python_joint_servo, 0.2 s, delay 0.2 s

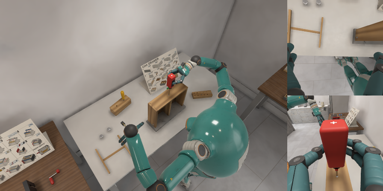R joints 59 77 -7 125 -58 46 -106, 414 -94 443, 25 93 -25, 96 -26 0, 35, tips 0 -26 145, 12 26 146, -12 26 146. L joints 145 110 -111 116 -64 76 -67, 421 337 326, 27 -28 -92, -21 -95 22, 126, tips 0 92 135, 12 -91 136, -12 -91 136. Torso joints 450. Base. Camera 42 684 1403, 37 -47 -80, -79 -61 -2
right.servo_j([1.022, 1.340, -0.131, 2.185, -1.020, 0.810, -1.844])
right.gripper.move(0.035)
right.move_thumb(0.000, -0.026, 0.145)
right.move_index(0.012, 0.026, 0.146)
right.move_middle(-0.012, 0.026, 0.146)
left.servo_j([2.535, 1.912, -1.938, 2.028, -1.111, 1.330, -1.174])
left.gripper.move(0.126)
left.move_thumb(0.000, 0.092, 0.135)
left.move_index(0.012, -0.091, 0.136)
left.move_middle(-0.012, -0.091, 0.136)
torso.move(0.450)
base.move(0.000, 0.000, 0.000)

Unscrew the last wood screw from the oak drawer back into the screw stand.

right.servo_j([1.020, 1.338, -0.129, 2.184, -1.020, 0.808, -1.846])
right.gripper.move(0.020)
right.move_thumb(0.000, 0.016, 0.120)
right.move_index(0.012, -0.010, 0.131)
right.move_middle(-0.012, -0.011, 0.128)
left.move_index(0.012, -0.090, 0.136)
left.move_middle(-0.012, -0.090, 0.135)
